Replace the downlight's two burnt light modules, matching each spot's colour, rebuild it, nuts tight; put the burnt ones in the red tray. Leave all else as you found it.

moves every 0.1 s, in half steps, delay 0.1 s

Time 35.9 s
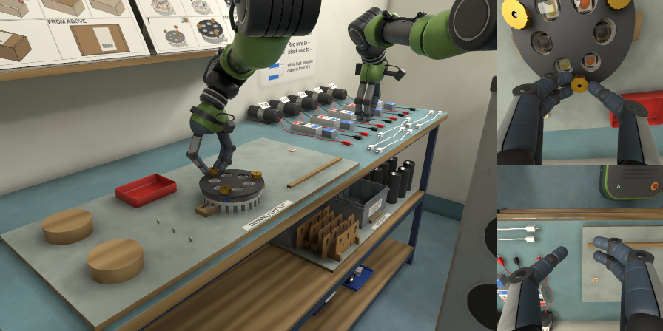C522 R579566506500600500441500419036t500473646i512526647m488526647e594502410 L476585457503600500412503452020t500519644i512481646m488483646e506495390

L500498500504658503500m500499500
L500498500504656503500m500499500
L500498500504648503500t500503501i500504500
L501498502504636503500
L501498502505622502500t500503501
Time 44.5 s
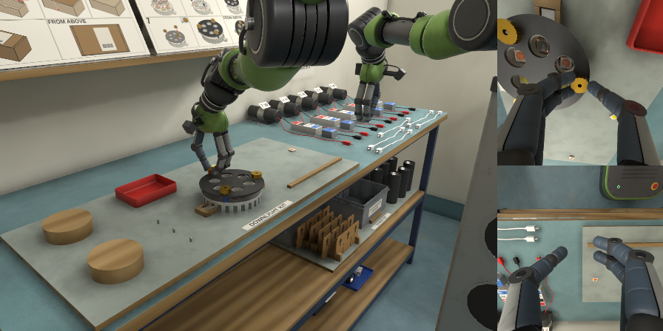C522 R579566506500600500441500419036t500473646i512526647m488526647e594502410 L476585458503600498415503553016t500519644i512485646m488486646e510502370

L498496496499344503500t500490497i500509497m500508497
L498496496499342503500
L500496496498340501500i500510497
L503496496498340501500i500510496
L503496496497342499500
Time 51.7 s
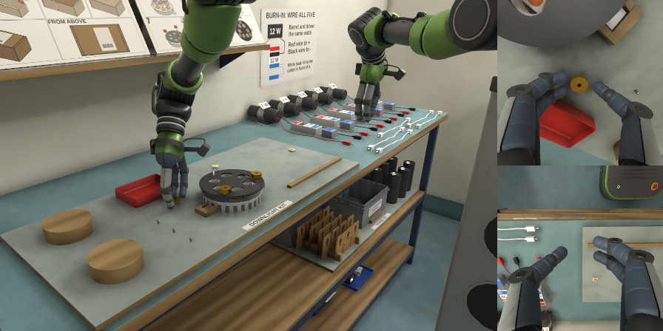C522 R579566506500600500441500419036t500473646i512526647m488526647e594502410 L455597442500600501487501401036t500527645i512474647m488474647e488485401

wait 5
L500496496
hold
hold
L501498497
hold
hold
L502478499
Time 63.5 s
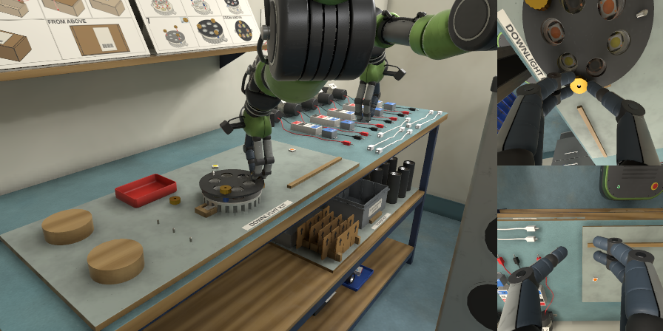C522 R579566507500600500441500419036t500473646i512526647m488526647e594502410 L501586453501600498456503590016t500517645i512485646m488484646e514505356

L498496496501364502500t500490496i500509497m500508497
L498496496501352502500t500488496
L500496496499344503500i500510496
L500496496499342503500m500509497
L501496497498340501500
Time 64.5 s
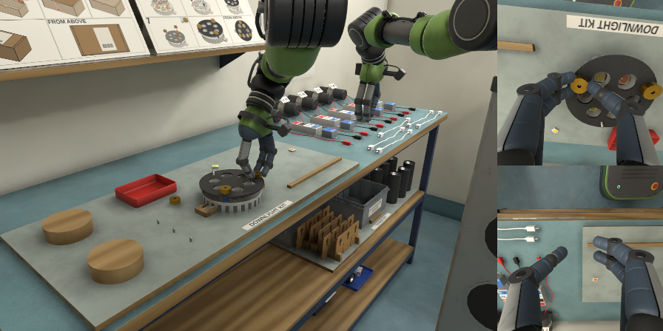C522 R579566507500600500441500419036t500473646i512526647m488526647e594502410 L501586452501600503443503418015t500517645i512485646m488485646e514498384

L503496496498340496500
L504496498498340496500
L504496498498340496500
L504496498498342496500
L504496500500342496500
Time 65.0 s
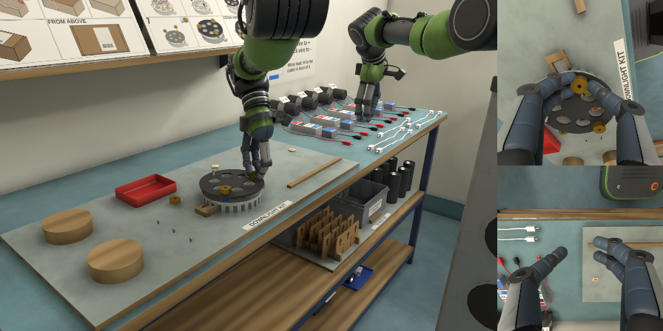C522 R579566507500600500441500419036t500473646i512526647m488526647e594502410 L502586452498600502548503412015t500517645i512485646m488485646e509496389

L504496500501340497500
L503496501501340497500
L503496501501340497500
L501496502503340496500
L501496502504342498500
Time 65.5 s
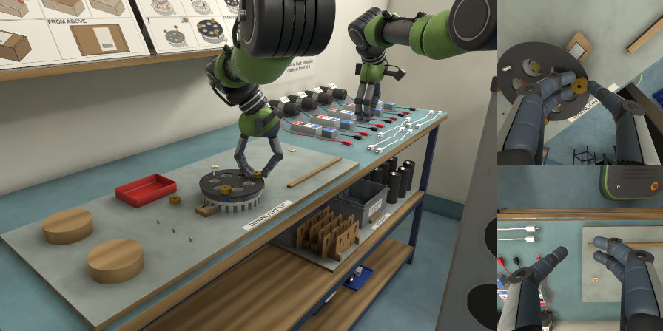C522 R579566506500600500441500419036t500473646i512526647m488526647e594502410 L502586453497600499600503504015t500517645i512485646m488485646e507501376

L500496500502342499500
L500496500502350499500
L500496500502358499500t500489496i500508497m500508497
L500496500504392500500t500495498i500504498m500504498
L502494499504434500500t500501500i500499500m500499500
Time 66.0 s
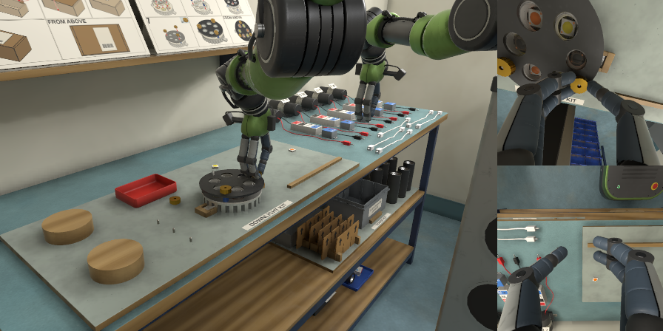C522 R579566507500600500441500419036t500473646i512526647m488526647e594502410 L502586453500600497545503589015t500517645i512485646m488484646e512504360

L502494499t500502500i500499500m500499500
Lt500503500i500498500m500498500
Lt500503500i500498500m500498500
hold
Lt500501500i500498500m500498500
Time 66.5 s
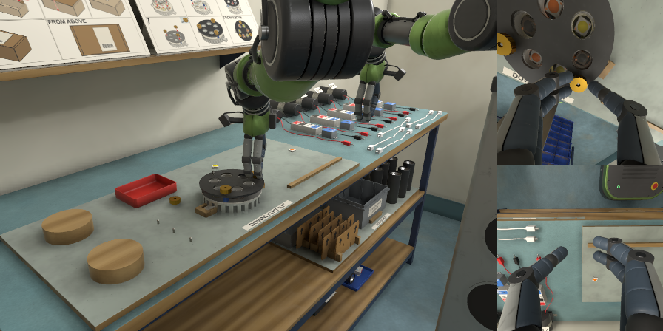C522 R579566506500600500441500419036t500473646i512526647m488526647e594502410 L502585453500600499527501596022t500521645i512482647m488481647e513505356

Lm500499500
L501500497500524500500
L503500496498562501500
L501500497500600500500i500499500
L503498496500628500500t500501500m500499500
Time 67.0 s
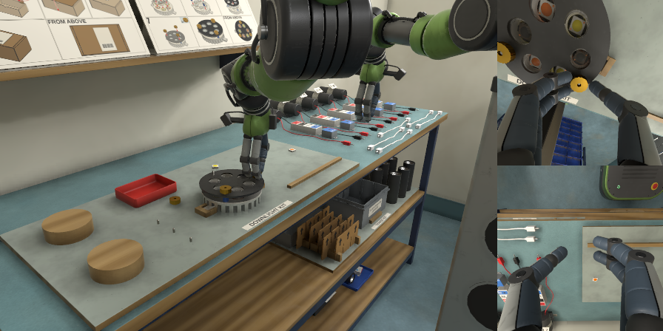C522 R579566506500600500441500419036t500473646i512526647m488526647e594502410 L502585453499600498544502590024t500521645i512480647m488480647e513505357

L502498499502646499500i500499500
L502496499502654499500
L504498498501658497500
L503496496499658498500
L502498495499658498500
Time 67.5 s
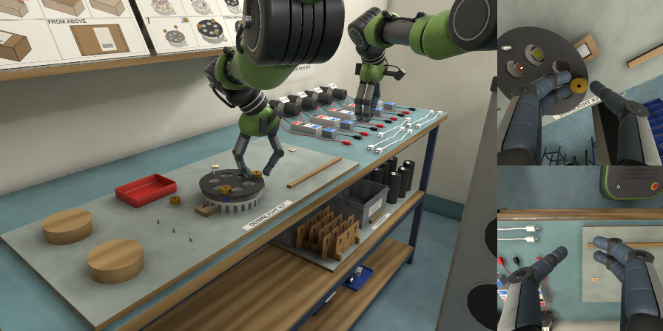C522 R579566507500600500441500419036t500473646i512526647m488526647e594502410 L502586453497600501599502510026t500522645i512479647m488479647e509502370

L502496495497658499500
L499498494497658499500
L499496494496658502500
L497498495498658501500
L498498496499658503500
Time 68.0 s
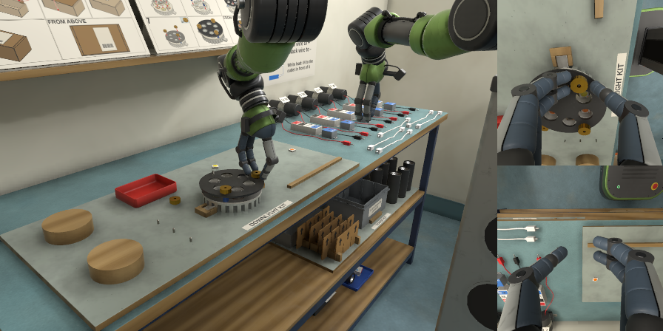C522 R579566507500600500441500419036t500473646i512526647m488526647e594502410 L502585452500600503553503415026t500522645i512479647m488479647e507497386

L498498496499660503500
L498498496499660503500
L498498496499660503500
L496498497500658504500
L496498497500658504500
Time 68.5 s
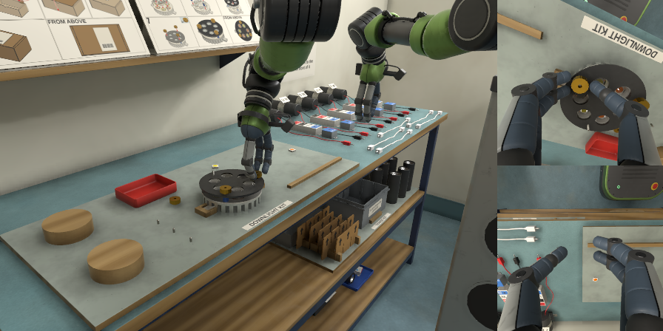C522 R579566507500600500441500419036t500473646i512526647m488526647e594502410 L502585453503600502448503415026t500522645i512479647m488479647e513497387

L497498499502658504500
L497498499502658504500
L498498501502660504500
L500498500504660503500
L500498500504658503500
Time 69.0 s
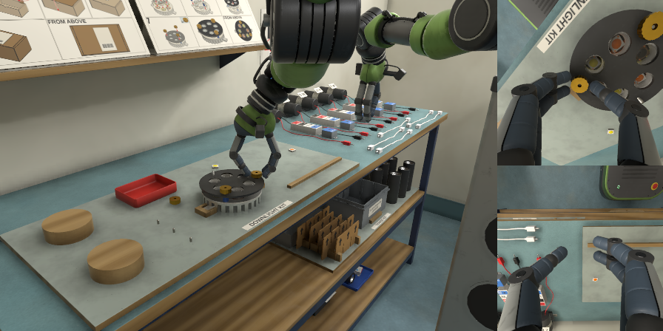C522 R579566507500600500441500419036t500473646i512526647m488526647e594502410 L501586453503600498402503520026t500522645i512479647m488479647e515503368

L500500500504652500500t500496500i500504500m500505500
L501498502505638502500t500495500i500505500m500506500
L501498502504622500500i500505500
L501498502506606499500t500501500i500505500m500505500
L501498502504574500500t500497499i500502499m500503499
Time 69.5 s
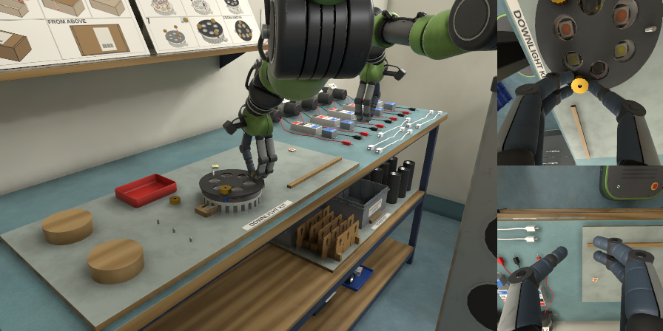C522 R579566506500600500441500419036t500473646i512526647m488526647e594502410 L501586453501600496459504591019t500520646i512484647m488484647e514505356

Lt500491497i500505498m500505498
Lt500486494i500508496m500508496
L500498500502504499500t500488495i500509496
Lt500490497m500508497
Lt500490497i500511497m500509497
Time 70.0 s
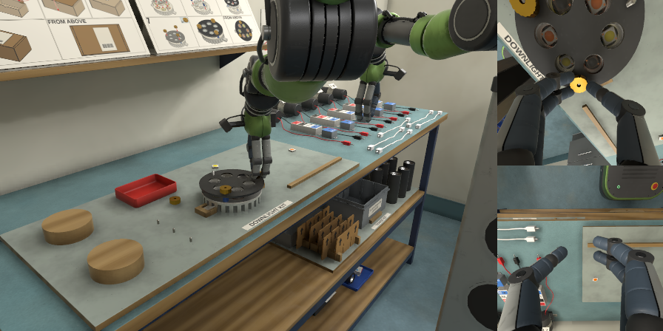C522 R579566507500600500441500419036t500473646i512526647m488526647e594502410 L502586453501600498476502597015t500517644i512484646m488485646e514505355

Lt500493498i500508498m500507498
L499496498500482500500t500491497i500510497m500508497
L498498496500450500500t500489496i500511496m500509497
L498498496500418500500t500491497i500510497m500508497
L498498496500392500500t500492497i500508497m500507497
L498498496501372502500m500506498
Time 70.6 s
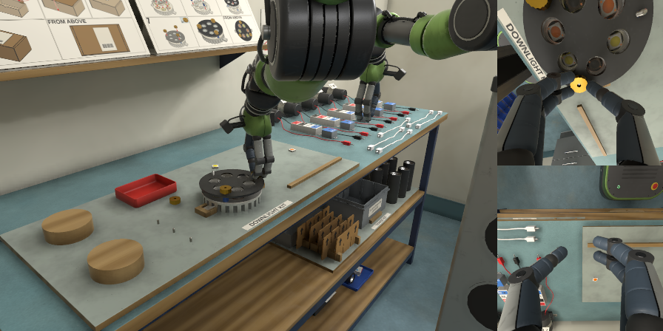C522 R579566507500600500441500419036t500473646i512526647m488526647e594502410 L501586453502600498456503590015t500517645i512484646m488485646e514505356

L498498496501356502500
L497496495499348503500
L497496495499344503500t500490497m500507498
L500496496498342501500t500489496i500509497m500508497
L500498496498340501500t500488495i500510496m500509496
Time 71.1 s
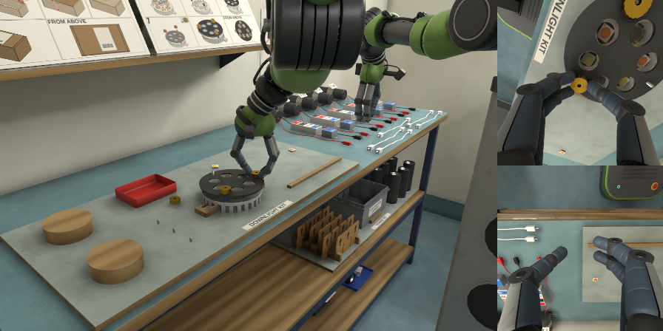C522 R579566507500600500441500419036t500473646i512526647m488526647e594502410 L501586453503600500401503515016t500518645i512485646m488485646e515503368

L502498495498340501500
L502496495498342501500t500488496m500509497
L502496495497342499500
L502496495497344499500
L503496496497342499500
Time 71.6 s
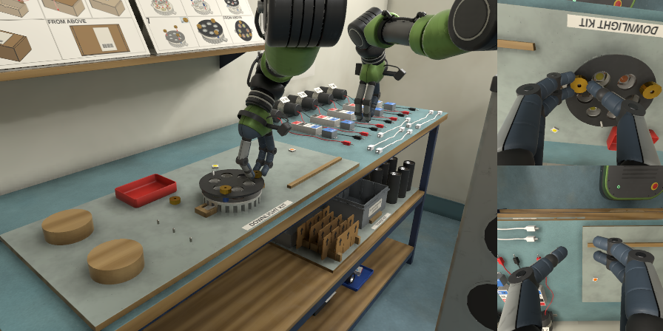C522 R579566507500600500441500419036t500473646i512526647m488526647e594502410 L501586453501600503443503418015t500518645i512485646m488486646e514498385

L503496496497344499500
L504496498499342498500
L504498498499342498500
L504498498499342498500
L504496500501342497500
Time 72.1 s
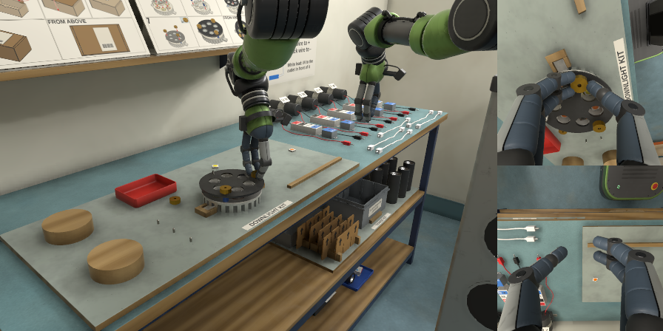C522 R579566507500600500441500419036t500473646i512526647m488526647e594502410 L501586452498600502548503412015t500517645i512485646m488486646e508496388

L503496501501342497500
L503496501501342497500
L501498502501342497500
L501498502501342497500
L501498502502342499500
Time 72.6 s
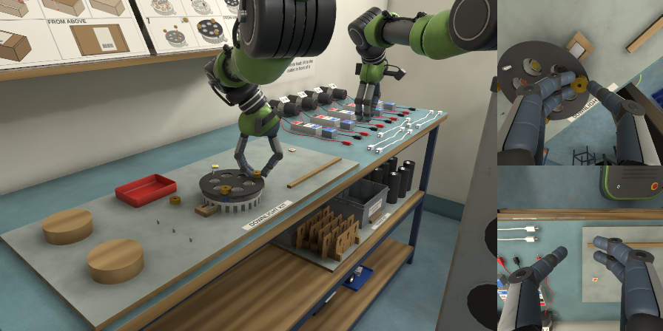C522 R579566506500600500441500419036t500473646i512526647m488526647e594502410 L502586453498600499600502504015t500517645i512485646m488486646e508501374

L500498500502346499500
L498498501502354499500
L498496501503370501500t500492497i500507498m500506498
L498496501504412500500t500497499i500502499m500502499
L500496500t500501500i500499500m500499500
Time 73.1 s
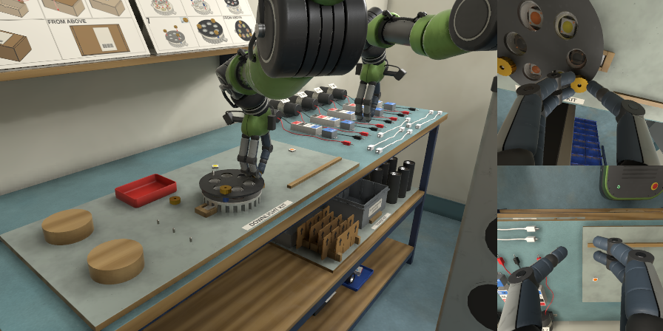C522 R579566506500600500441500419036t500473646i512526647m488526647e594502410 L502586453500600497546503589015t500518645i512485646m488486646e513504359

L500496500503484501500t500502500i500498500m500498500
Lt500504500i500497500m500497500
hold
Lt500501500m500499499
hold
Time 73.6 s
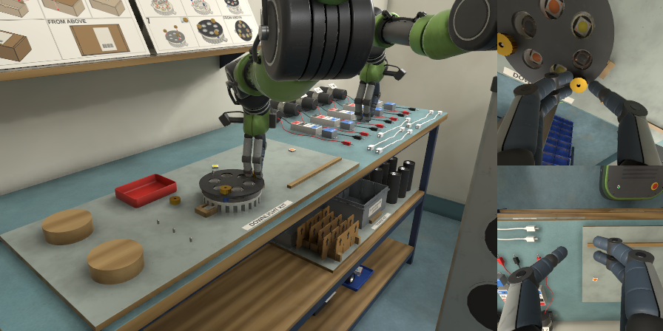C522 R579566506500600500441500419036t500473646i512526647m488526647e594502410 L501585453500600499527501596023t500521645i512481647m488481647e513505356

L501500497500510500500
L503500496500544500500
L503500496500584500500
L503498496500620500500i500499500m500499500
L502498499500642500500t500501500m500498500
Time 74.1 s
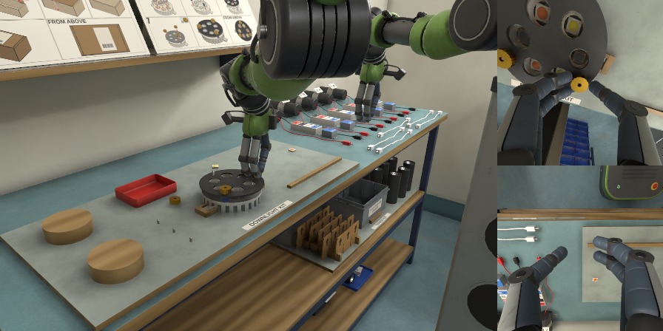C522 R579566506500600500441500419036t500473646i512526647m488526647e594502410 L502585453499600498551502586023t500521645i512481647m488481646e513504358

L502498499501652497500
L502498499501658497500i500499500
L503498496499658498500
L502496495499658498500
L501496493497658499500
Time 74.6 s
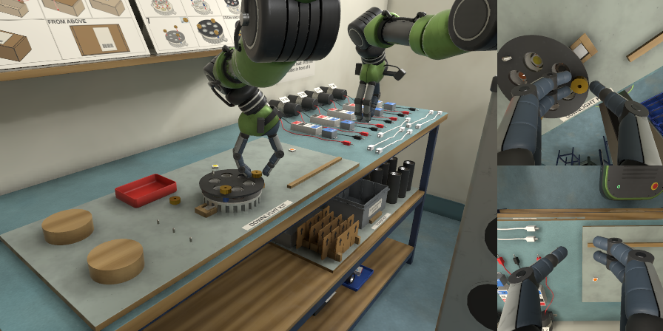C522 R579566507500600500441500419036t500473646i512526647m488526647e594502410 L502585453497600501600503497025t500522645i512479647m488479646e508502372

L501496493497658499500
L499498494498658501500
L500498496498658501500
L499498494496658502500
L498498496496660502500
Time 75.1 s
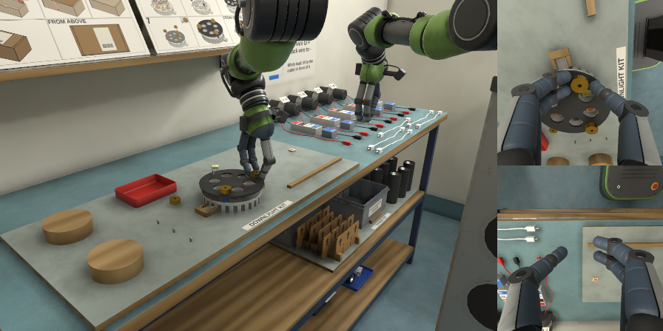C522 R579566507500600500441500419036t500473646i512526647m488526647e594502410 L502585453500600504542503409025t500522645i512479647m488479646e508497387

L498498496497660504500
L498498496499658503500
L498498496499658503500
L496498497501658502500
L497498499502660504500
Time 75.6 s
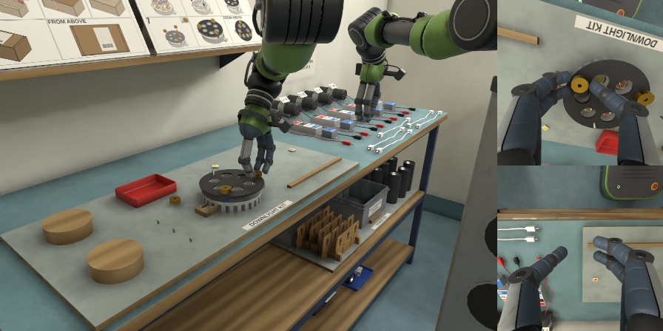C522 R579566507500600500441500419036t500473646i512526647m488526647e594502410 L501585452503600501437503422025t500522645i512479647m488479646e513497386

L497498499502660504500
L499498498502660504500
L499498498504658503500
L500500500503656501500
L500500500504654500500i500501500
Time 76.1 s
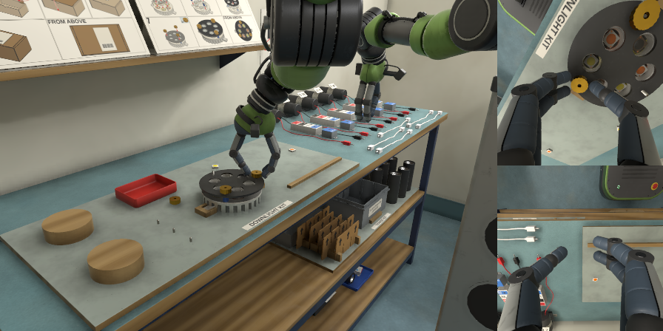C522 R579566507500600500441500419036t500473646i512526647m488526647e594502410 L501585453503600498402503522025t500522645i512479647m488479646e515503369

L501500502505646502500t500496500i500505500m500504500
L501498502507632501500
L501498502507618501500t500496500i500505500
L501496502506586499500t500501500i500505500m500504500
L501496502504552500500m500504500
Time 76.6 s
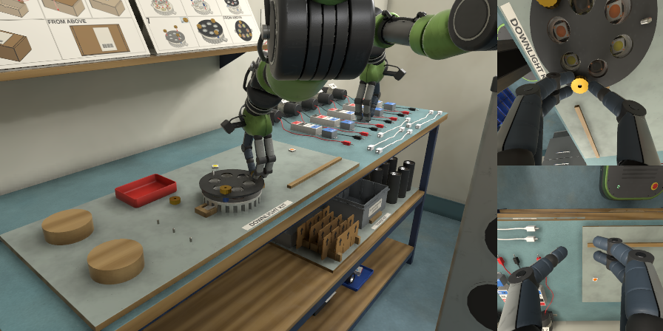C522 R579566506500600500441500419036t500473646i512526647m488526647e594502410 L501585453501600497467503594019t500520646i512484647m488483646e514505355

Lt500496499i500503499m500501500
Lt500490497i500506497m500505498
Lt500486495i500510496m500508497
Lt500490496i500509496m500507497
L499498498500490500500t500493498i500508497m500506498
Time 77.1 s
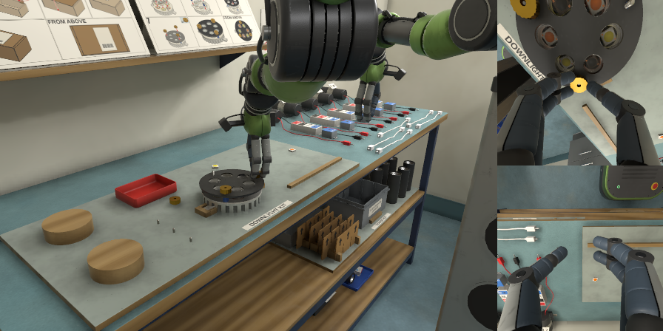C522 R579566506500600500441500419036t500473646i512526647m488526647e594502410 L501585453501600498476502597016t500517645i512484647m488484646e514505355

L499500498500458500500
L499500498500426500500
L499500498500398500500
L499500498500378500500
L498500496500362500500t500491496m500507497
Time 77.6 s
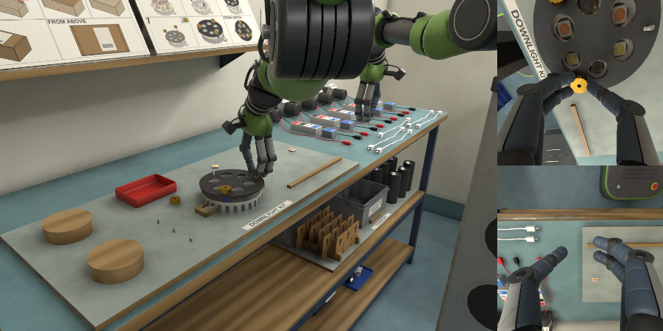C522 R579566506500600500441500419036t500473646i512526647m488526647e594502410 L501585453502600498433503575016t500518645i512485646m488484646e515504358

L498500496499350503500t500489496i500509497m500508497
L500500496499344503500m500509497
L501498497499342503500
L501498497498340501500
L501498497497340499500
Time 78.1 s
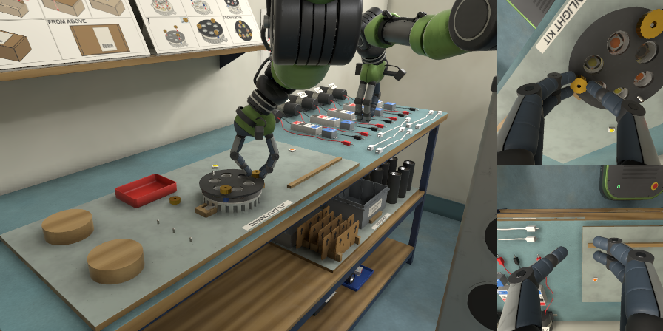C522 R579566506500600500441500419036t500473646i512526647m488526647e594502410 L501586453503600501401503488015t500517645i512485646m488485646e515502370

L501498497497340499500
L503498496496342500500
L503498496496342497500
L503498496496342497500
L501498497498342496500
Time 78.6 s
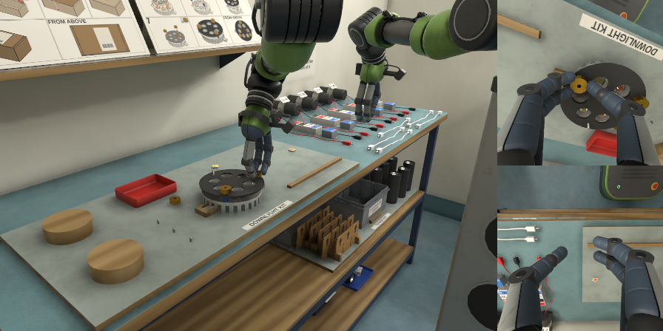C522 R579566507500600500441500419036t500473646i512526647m488526647e594502410 L501585452500600503466503406015t500517645i512485646m488485646e513497387

L502498499498340496500
L502498499498340496500
L502500499498340496500
L502498499500340496500
L502500499501340497500
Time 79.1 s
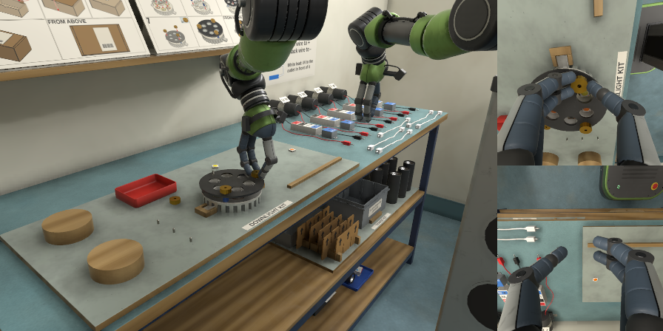C522 R579566507500600500441500419036t500473646i512526647m488526647e594502410 L502585453498600501577503436015t500518645i512486646m488485646e507497385

L502498499501340497500
L502498499501340497500
L500498500503340496500
L500500500504340498500
L500500500504342498500
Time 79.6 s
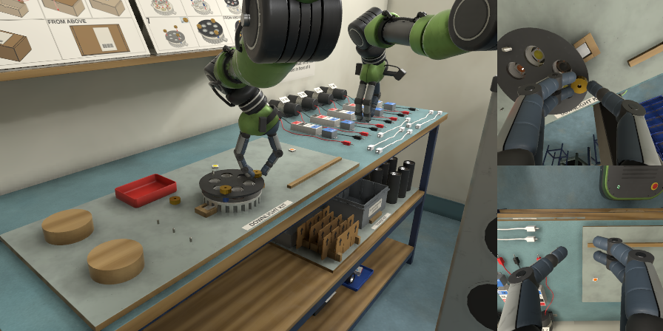C522 R579566507500600500441500419036t500473646i512526647m488526647e594502410 L502585453498600498595503530015t500518645i512486646m488485646e508502372

L500498500504350500500
L500498500504362500500t500490496i500506497m500507497
L500498500504398500500t500496499i500503499m500503499
Lt500501500i500499500m500499500
L502496499504508500500t500502500i500498500m500498500
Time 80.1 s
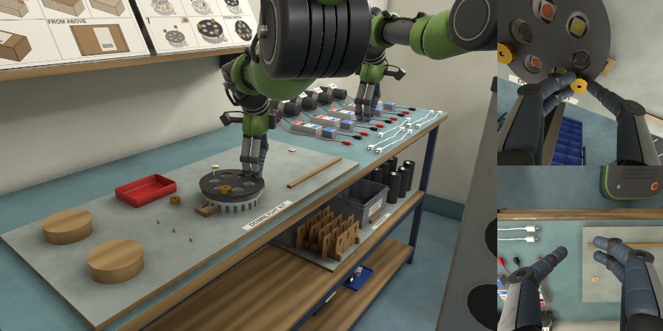C522 R579566506500600500441500419036t500473646i512526647m488526647e594502410 L501585453500600497532503595016t500518645i512486646m488484646e513504358

L504498498503566501500t500503500i500497500m500497500
L504498498500610500500t500503500
L504498498502636499500i500498500
L504498498502650499500
L504496498501656497500t500499500i500497500m500499500
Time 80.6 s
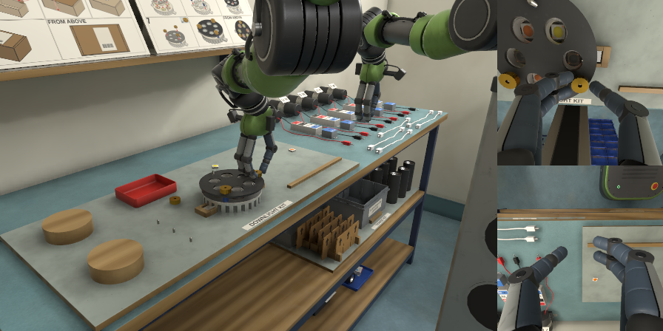C522 R579566506500600500441500419036t500473646i512526647m488526647e594502410 L502585453498600498577503564023t500522645i512482646m488481646e512504362

L504496498501658497500t500499500i500497500m500498500
L501496497499658498500t500500501
L500498496499658498500t500501500
L500498496497660499500t500501500
L502498495497660499500
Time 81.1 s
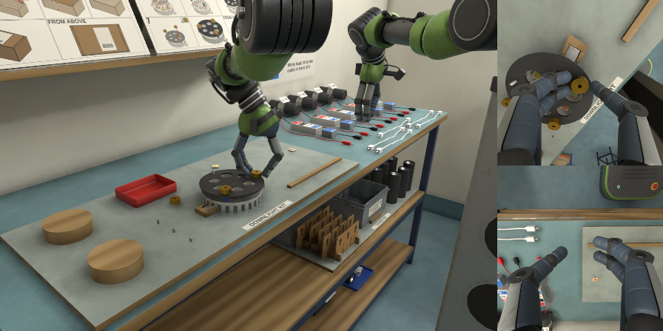C522 R579566507500600500441500419036t500473646i512526647m488526647e594502410 L502585453498600502592503460026t500522645i512479646m488479646e507500378

L500496496496658502500
L499496494496658502500
L497496495499658503500
L497498495498658501500
L498498496499658503500
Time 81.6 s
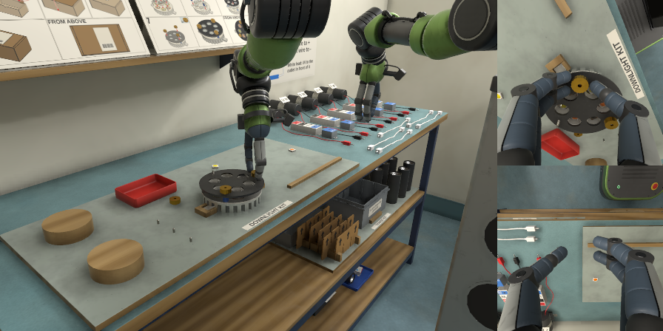C522 R579566507500600500441500419036t500473646i512526647m488526647e594502410 L501585453501600503505503400026t500522645i512479646m488479646e509496389

L498498496499658503500
L499498498500658504500
L497500499500660504500
L497500499502660504500
L497498499501660502500
